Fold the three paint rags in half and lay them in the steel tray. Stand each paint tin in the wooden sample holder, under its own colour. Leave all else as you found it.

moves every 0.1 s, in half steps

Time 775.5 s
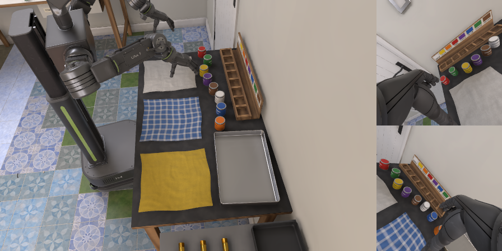C552 R486688464500600500596500529081t513490603i518589604m503590605r489590602l476588586e409640404 L460693548500600500404500471081t513510603i518411604m503410605r489410602l476412586e396629602

R497498500 L497498500
hold
R497500495500502500500
R496502486503506500500
R493506474507512501500e486514486 L497500503
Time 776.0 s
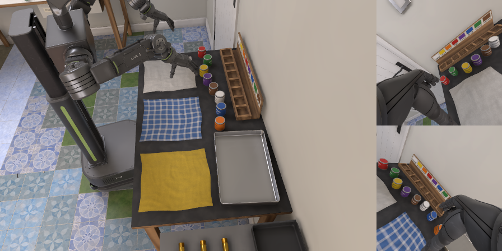C552 R486689462500600501596500527081t513490603i518589604m503590605r489590602l476588586e409640403 L460693548500600500404500471081t513510603i518411604m503410605r489410602l476412586e396629602

R492510462510518503500e479522478
R488516454515522504500e473530473
R486522450517526504500
R485532452521526506500
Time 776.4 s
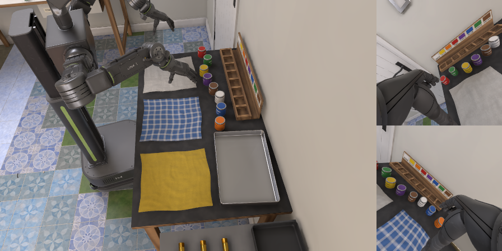C552 R485691456498600508599500517081t513490603i518589604m503590605r489590602l476588586e405645399 L460693548500600500404500471081t513510603i518411604m503410605r489410602l476412586e396629602

R482542459524528509500 L497498500
R480552474527526511500e481576466
R479560494530524514500e491588470
R479564519531518515500e506598477
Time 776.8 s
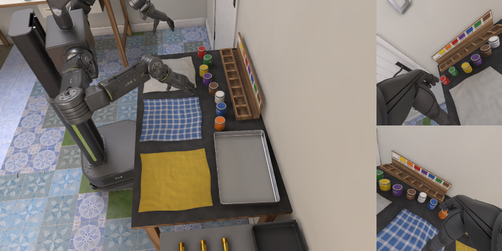C552 R482700451495596526600505501081t513490603i518589604m503590605r489590602l476588586e401657393 L460693548500600500404500471081t513510603i518411604m503410605r489410602l476412586e396629602

R481566546531512515500e520600485
R481564574530506517500e539600496
R480558600527500517500
R478548622523494516500e572582523 Le501500498
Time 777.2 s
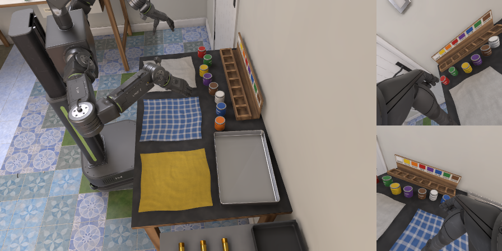C552 R479710463487590542599515499081t513490603i518589604m503590605r489590602l476588586e405672392 L460693548500600500404500471081t513510603i518411604m503410605r489410602l476412586e396629602

R475538635517488514500e585564535
R469524642510484510500e594540546
R465516641499480507500e599516555
R461508633493480502500e599492562
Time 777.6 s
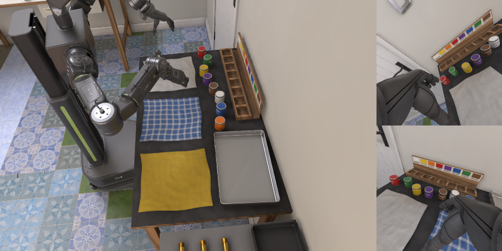C552 R474715486477586545597521509081t513490603i518589604m503590605r489590602l476588586e419681398 L460693548500600500404500471081t513510603i518411604m503410605r489410602l476412586e396628602

R460504619484480497500e592466565 Le503502497
R462502598478482492500e582446567 Le500500500
R465500575473484489500e569430567
R473500553469488485500e556418564
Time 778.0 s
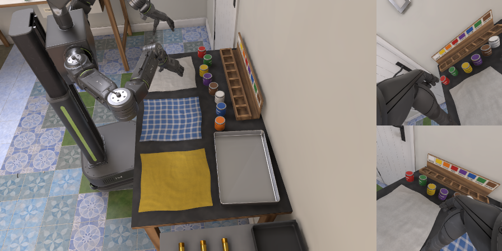C552 R468716501477592532597519516081t513490603i518589604m503590605r489590602l476588586e433674408 L460693548500600500404500471081t513510603i518411604m503410605r489410602l476412586e396628602

R479498532468494482500e542410563
R490496512468498479500e527408553
R498494499468502479500e516410547
R503492487471504479500e506414543
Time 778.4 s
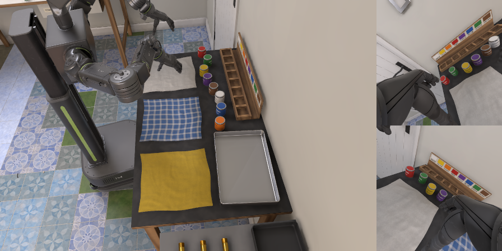C552 R467716503487598515598511515081t513490603i518589604m503590605r489590602l476588586e439660417 L460693548500600500404500471081t513510603i518411604m503410605r489410602l476412586e396628602

R509490479472506480500e499424536
R509488476477506481500e493432531
R511488478481506485500e491446524
R507488482486504489500e492458519
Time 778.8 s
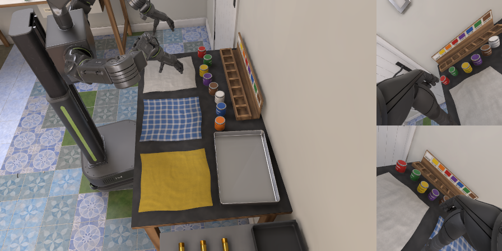C552 R469714499497600503599503511081t513490603i518589604m503590605r489590602l476588586e438649422 L460693548500600500404500471081t513510603i518411604m503410605r489410602l476412586e396628602

R504492488491504492500e496474512
R501494493
hold
R498498499498500499500
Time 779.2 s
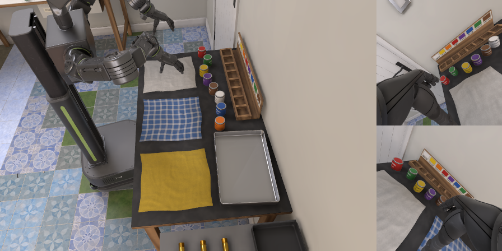C552 R470713497500600500600500509081t513490603i518589604m503590605r489590602l476588586e437645423 L460693548500600500404500471081t513510603i518411604m503410605r489410602l476412586e396628602

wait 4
R496498502
hold
hold
hold
R495498506t500502501i500498501m500497500r500497500l500498501 L496510505500504500500t500498501i500502501m500503500r500503500l500502501
R490500512t500508501i500492501m500492500r500492500l500494503 L496524512500506500500t500492501i500508501m500508500r500508500l500506503
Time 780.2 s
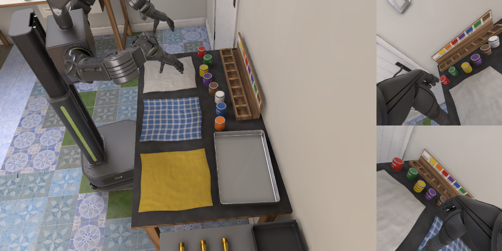C552 R469713498500600500600500509081t513491604i518588605m503588605r490588602l476586587e437645424 L460694548500600500404500472081t513509604i518412605m503412605r490412602l476413586e396629602

R486506520t500511501i500488501m500488500r500488500l500492504 L495546519500512500500t500489501i500512501m500512500r500512500l500508504
R483512527t500512500i500488500m500488500r500488500 L494562526500514500500t500488500i500512500m500512500r500512500
R481522533t500512500i500489500m500488500r500488500l501494503 L493580531498518499500t500488500i500511500m500512500r500512500l500506503
R478534536t500504500i500499500m500499500r500494500l501493502 L492594532498520499500t500496500i500501500m500501500r500506500l501507502
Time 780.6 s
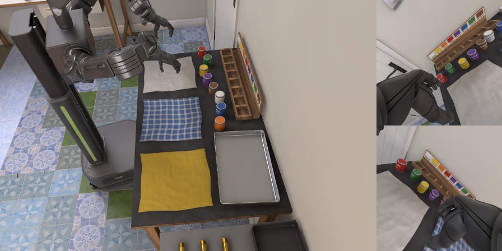C552 R467715501500600500600500509058t513504604i518574605m503575605r490575602l477579590e440645428 L460702552500600500402500478058t513496604i518426605m503425605r490425602l476421590e397633607

R478546534t501519499i500490500m500494500r500494500l500491502 L492604529498520499500t501481499i500510500m500506500r500506500l501509502e515554533
R480554530t500504500i500496500r500497500 L493608525500516500500t500496500i500504500r500503500l500505501
R483560525e532522547 L493610518500512500500l500503500
R485566521e532528547 L494608513500508500500
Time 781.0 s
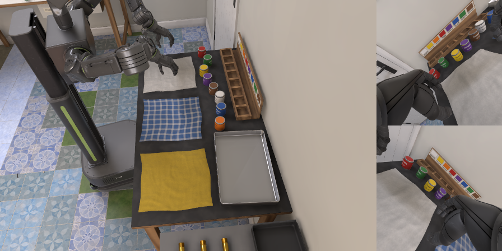C552 R464723507500600500600500509043t513513604i518568606m503569605r490569602l477570592e445647436 L459720556500600500401500488043t513487604i518432606m503431605r490430602l477429592e400642612

R489574517e533536542 L495606509500506500500
R491578514e532544537 L496602505
R495576509e527546533 L497590500e529572506
R496570505e523544526 L497574500e521576512
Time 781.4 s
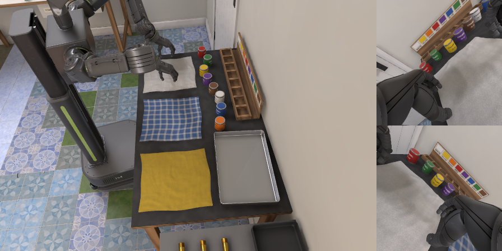C552 R463736509500600500600500509046t513510604i518568606m503569605r490569602l476570592e450653442 L459736557500600500400500491046t513490604i518432606m503431605r490431602l477430592e405653613

R496556502501498498500e516536521 L497554500
R496540502e512528510 L497536500
R497524500e506518508 L497520500
hold
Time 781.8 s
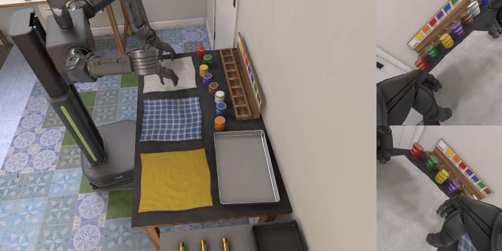C552 R463744509500600500599500510046t513510604i518568606m503569605r490569602l476570592e452658445 L458744557500600500400500491046t513490604i518432606m503431605r490431602l477430592e407661614

hold
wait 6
R497502500 L497502500
R497510500 L497508500
R497514500 L497512500
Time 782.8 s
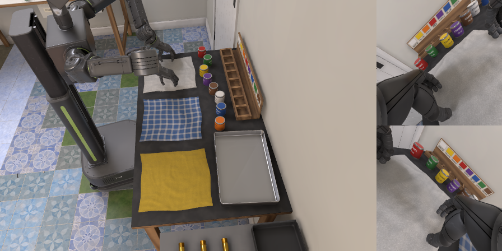C552 R463745509500600500599500510046t513510604i518568606m503569605r490569602l476570592e452659445 L458745557500600500400500491046t513490604i518432606m503431605r490431602l477430592e407662614

R498512499 L498512499
R498510499 L498508499
R498506499 L498506499
R498506499 L498506499
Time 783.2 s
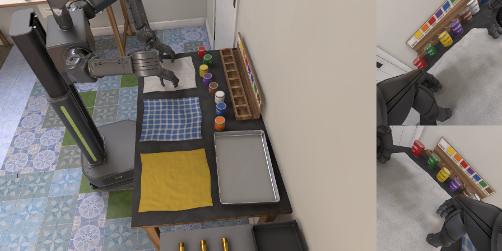C552 R463747509500600500599500510046t513510604i518568606m503569605r490569602l476570592e453660446 L458746557500600500400500491046t513490604i518432606m503431605r490431602l477430592e407663614

R497506500 L497506500
L497506500
hold
hold
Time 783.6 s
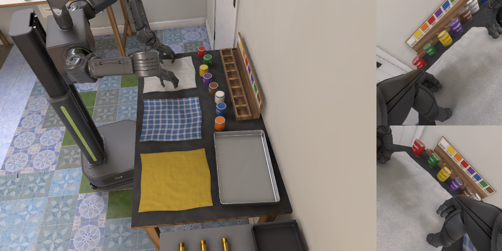C552 R463748509500600500599500510046t513510604i518568606m503569605r490569602l476570592e453661446 L458748557500600500400500491046t513490604i518432606m503431605r490431602l477430592e407664614

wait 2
R500500500
R500502500 L498502499
R498504499 L498504499
R498506499 L498506499
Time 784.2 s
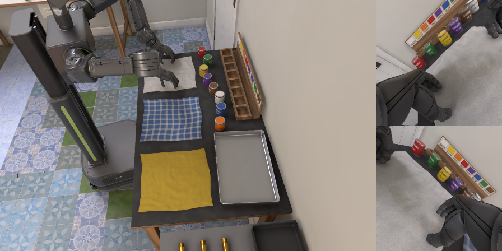C552 R463748509500600500599500510046t513510604i518568606m503569605r490569602l476570592e453661446 L458748557500600500400500491046t513490604i518432606m503431605r490431602l477430592e408664614

R498506499 L500506500
R497506500
L497504500500500500500
Rm500499500
hold
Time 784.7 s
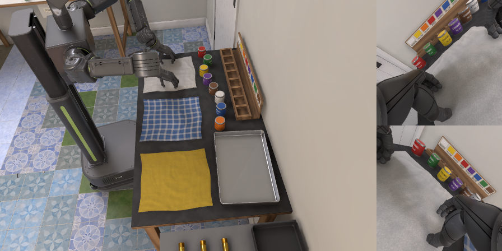C552 R463748510501600500599499510046t512511604i517569606m503569605r490569602l476570592e453662446 L458748557500600500400500491046t513490604i518432605m503431605r490431602l477430592e408665614

R498504499
hold
Rt500499500
hold
Lt499501500
Rm500498500
Ri500500499
Rm500498501 Li500499499
Lm500500501
Rt500503500i500497500m500497500r500497500l500499500 Lt499498500i500502500m500503501r500503500l500503500
Rt500505500i500495501m500495500r500495500l500496500 Lt500495500i500505500m500505500r500505500l500505500
R497502500i500495501r500495500 Lr500505500
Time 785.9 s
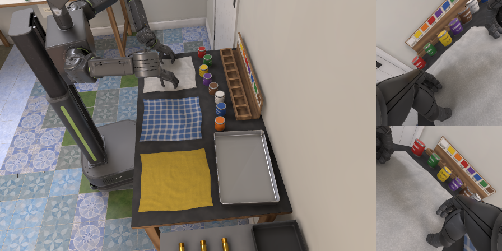C552 R463748509501600500599499510044t513510604i518566605m503568605r490567602l476569592e453662446 L458748557501600500400501491044t513489604i518433605m503432605r490433602l477432592e408665614

Rt500505500i500495500m500499500r500495500l500497500 L497506500i500505500m500505500r500505500l500505500
R497504500t500505500i500495500r500495500l500497500 Lt500495500i500504500m500501500r500505500l500505500
Rt500505500i500495500r500495500l500497500 L497504500i500504501r500505500l500505500
Ri500495500r500495500l500496500 Li500504500r500505500l500505500
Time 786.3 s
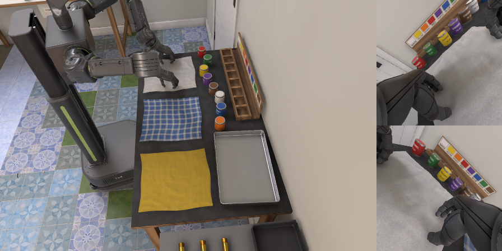C552 R463748510501600500599499510039t512513605i518561606m503568605r490560602l476564592e453662446 L458748557500600500400500491040t513488605i518439605m503431605r490440602l477439592e408665614

Rt500505500i500494500m500499500r500495500l500496500 Lt500495500i500504500m500501500r500505500l500505500
Rt500505500r500495500l501496500 Lt500495500i500506500r500505500l500505500
R498504499t500506500i500498500r500495500l501496500 Lt500494500r500505500l500505500
Rt500506500r500495500l500495500 Lt500493500i500505500r500505500l500505500
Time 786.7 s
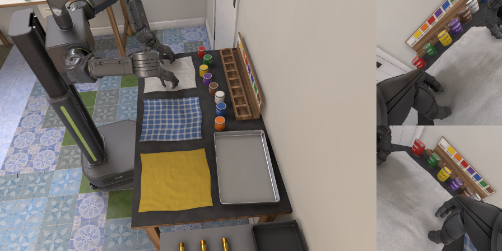C552 R463748510501600500599499510035t512516605i517560606m503568605r490554602l477559592e453662446 L458748557500600500400500491037t513486605i518442606m503431605r490446602l477445592e408665614

Rt500506500m500501500r500495500 Lt500493499i500507499r500505500l500505500
Rt500507499i500498499r500495500l500495500 Lt500493499i500507499r500505500l500505500
Rt500508499r500494500l500494500 Lt500493499i500503499r500505500l500505500
Rt501512497i500492498m500497499r500507500l500503500 L497506500t500495500m500499500r500505500l500505500
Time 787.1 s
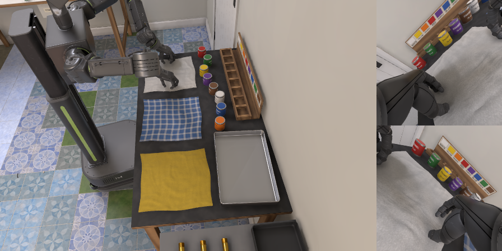C552 R463748510500600500599500510034t513517605i517559605m503569605r490548602l477553592e453662446 L459748557501600500400501491029t513479604i518443606m503432605r490452602l477451592e408665614

Rt502528491i500485496m500492499 Lt500496500r500505500l500505500
R500502500t505540481i499479492m500488497 Lt500496500i500502499r500506500l500505500
R498502499t505534481i499482493m500487498 Lt500495500i500501500r500506500l500505500
R497502500t504523486i500484494m500489498r500498500l500498500 Lr500506500l500505500
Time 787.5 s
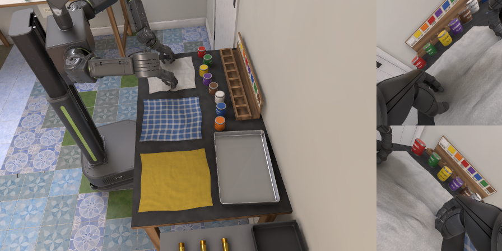C552 R463749509500600500599500510000t513542597i517551603m503557603r490557602l476558592e453662446 L458748557500600500400500491028t513478605i518443606m503432605r489459603l477457592e408665614

R500502500t504521488i500481493m500493499r500496500l500496500 L497504500t500494500
R500504500i498479492m500495499r500495500l500495500 Lt500493500i500501500
Rt503517489m500494498r500495500l501495499 Lt500492499
Rt503519488i494479491m501493498r500496500l501496499 Lt501482494i500511497m500505499r500482500l499489501
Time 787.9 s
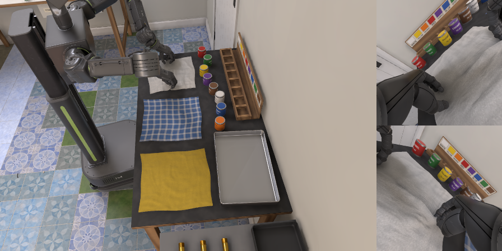C552 R463748510501600500599499510000t512546597i519549605m503554603r490551603l477553592e453662446 L458748557500600500400500491025t513475605i518443606m503431605r489462603l477460592e408665614

Rl500497500 Lt503467484i499519493m500510498r500483500l500483500
Rt506519487i497477489r500498500l500498500 Lt505460475i499523490m500514497
Rt506520486i496477489m500492498r500497500l500498500 Lt504474482i499516493
Rt506521486m500492497l500498500 Lt505480486r500500499l500498499
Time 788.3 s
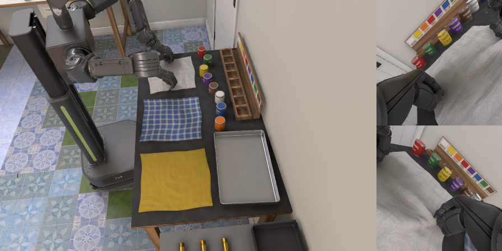C552 R463748510501600501599499510000t512546598i520547605m503553604r490548603l477550592e453662446 L458749557500600500400500491000t511453597i516452603m503444602r490445603l477444592e408665614

R498498499500500500500l500498500 Lt502515507i502496502m500497502r500503500l500504500
R498500499t506522485i496477489m501492497r500498499l500498500 Lt502513508i501499502m500500503r500505500l500505500
Rt506522484i496476488m501491497 Lr500505500l500505500
Rr500497499l500499500 L501500498t502505504i500500502m500502502r500506500l500506500
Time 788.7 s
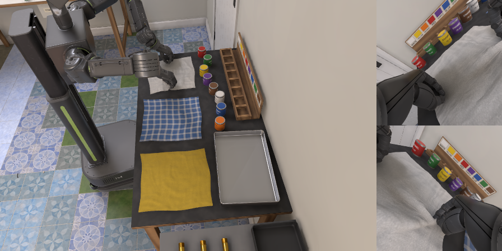C552 R463748510501600501599499510000t512546598i519547606m504553604r489547602l477548592e453662446 L458748557500600500400500491002t512463603i518453605m503445605r489450602l477449592e408665614

Rt506523483i496475487m500490496l500499500 Lt501499502i500502501m500504501r500505500l500505500
Rl500499500 L498502499t501498501i500503501m500504501r500505500l500505500
Rr500498500l500499500 Lt501495500i500505500m500505500r500506500l500506500
Li500506499m500506499r500506500l500506500
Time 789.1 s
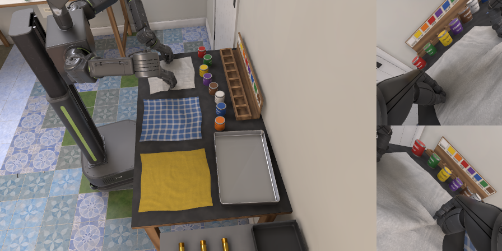C552 R463748510501600501599499510000t511547598i519546606m503553604r489546603l477546592e453662446 L459748557500600500400500491000t511463605i518455606m503447606r489457603l476456592e408665614

Li500507498m500501499r500506500l501506500
Lt502490497i499505498m501503499r500500499l501500500
L498496499t501501500i500495501m500495500r500491501l498492502
L501488498t501523502i501480502m500483501r498476502l497475502
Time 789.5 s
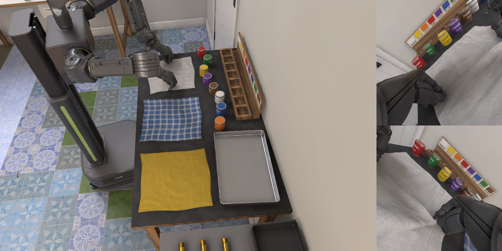C552 R463748510501600501599499510000t511547598i519546606m503553604r489546603l477546592e453662446 L458748557500600500400500491000t511462605i518455606m503446605r489455603l475454593e408665614

L504484498t502535501i501467500m500478501r499465501l499465498
L504484498t501534499i499473499m500478499r500473500l503474497
L504488498t500522497i499480497m500486499r502485499l503484496
L504494498t500511498r501491498l502493497
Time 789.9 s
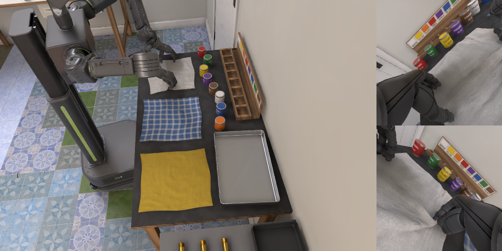C552 R463748510501600501599499510000t510547598i519544605m502553605r489545603l477546592e453662446 L459746557500600500400500491063t512498605i518423606m503421605r489424604l477422591e407663614

L503498497
L503500497i500499500
L501502498
L501504498l499497499
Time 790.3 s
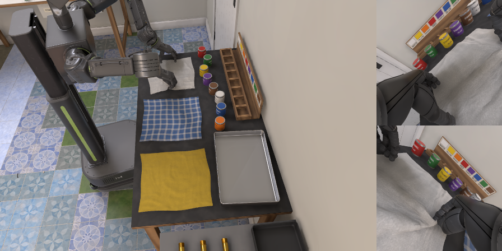C552 R463748510501600501599499510000t510547598i519544605m502553605r489545603l477546592e453662446 L460746556500600500400500491069t513501605i518420605m503420605r489419602l478422591e408663613

L498506499
L498506499
L497506500
L497506500
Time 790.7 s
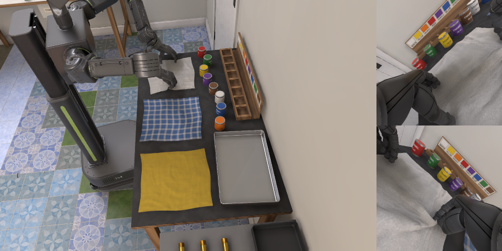C552 R463748510501600500599499510000t510547598i519544605m502553605r489545603l477546592e453662446 L460747556500600500400500491069t513501605i518420605m503420605r489419602l477419590e408664613

hold
L500504500
hold
L500502500
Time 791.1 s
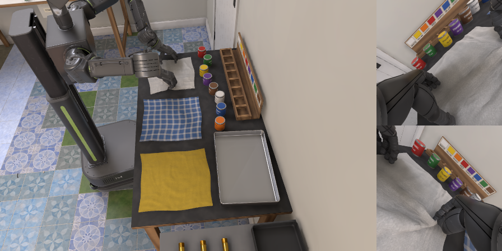C552 R463748510501600500599499510000t510547598i519544605m502553605r489545603l477546592e453662446 L460748556500600500400500491069t513501605i518420605m503420605r489419602l477419590e408665613

hold
L497500500
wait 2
L498500499
L498504499
L498506499
L497508500
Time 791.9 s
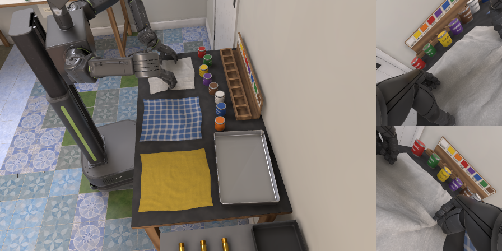C552 R463748510501600500599499510000t510547598i519544605m502553605r489545603l477546592e453662446 L460748556500600500400500491069t513502605i518420605m503420605r489419602l477419590e408665613

L497510500
hold
L497508500m501500501
hold
L497506500
Lt500499500
hold
L497508500
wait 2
Lt500494500i500506500m500505501r500505500l500504502
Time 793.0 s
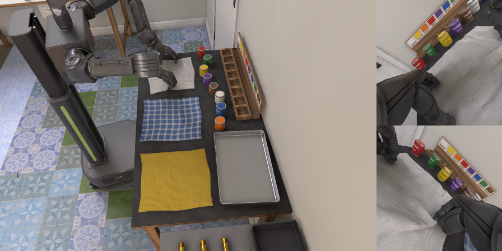C552 R463748510501600501599499510000t510547598i519544605m502553605r489545603l477546592e453662446 L460748556501600500400501491069t513502604i518420605m503420605r489419602l477419590e408666613

hold
Li500506500r500505500l500504502
Lt500493500i500506500m500505500r500505500l500504501
L497506500i500506500r500505500l500505501
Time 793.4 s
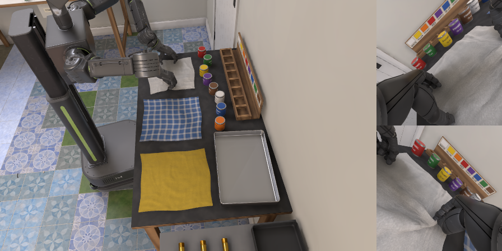C552 R463748510501600501599499510000t510547598i519544605m502553605r489545603l477546592e453662446 L460748556501600500400501491062t513499604i518428605m503421605r489426602l477426592e408666613

Lt500493500i500506500m500502500r500505500l500504500
L497508500t500498500i500505500m500501500r500505500l500501499
Li500505500r500505500l500499499
Lr500505500l499498498
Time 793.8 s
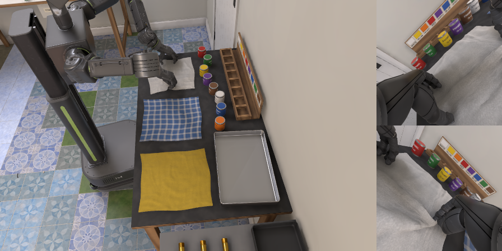C552 R463748510501600501599499510000t510547598i519544605m502553605r489545603l477546592e453662446 L460748556501600500400501491060t512498604i518430605m503421605r489432602l478432593e408666613

Lr500505500
L496506499r500505500
Li500505500r500505500l500502499
Lr500505500l500505500
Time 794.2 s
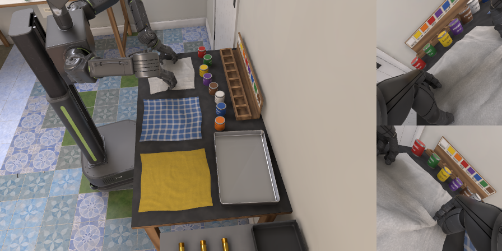C552 R463748510501600501599499510000t510547598i519544605m502553605r489545603l477546592e453662446 L460748556501600500400501491060t512498604i518430605m503421605r489438602l477431591e408666613

L496508499t501481500i500508500m500505501r500494500l500499500
Lt502464495i500517498m501510500
Lt504452486i499525495m501515499l500497500
L499508502t505455484i499522494m501516498r500501500l500502500
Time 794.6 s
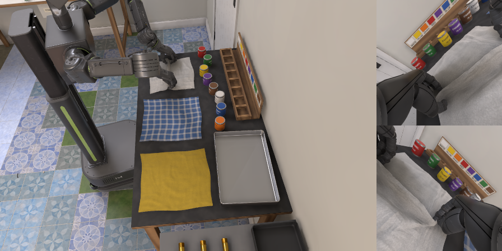C552 R463748510501600501599499510000t510547598i519544605m502553605r489545603l477546592e453662446 L460749556501600500400501491012t514463599i517449602m504427604r489432602l477430592e408666613

Lt504470485i500518494m500519497r500508500l500509500
Rl500499500 Lt502485493i500515495m500519498r500511500l500512500
Li499517494m500515498r500510500l500510500
Lt503485492i498520493m500509499r500509500l500509500
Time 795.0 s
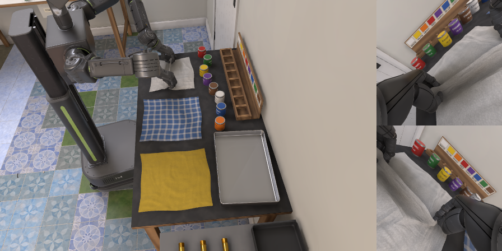C552 R463748510501600501599499510000t510547598i519544605m502553605r489545603l476546592e453662446 L460749556501600500400501491000t514456596i517448604m504443603r489442602l477441592e408666613

L497506500t503484491i499521492r500507500l500506500
L496508502t503483490i499522491m500508498l500505500
L496508499t503482489i496522491m500509498r500504500l500504500
Lt503481488i497523490r500503500l500503500
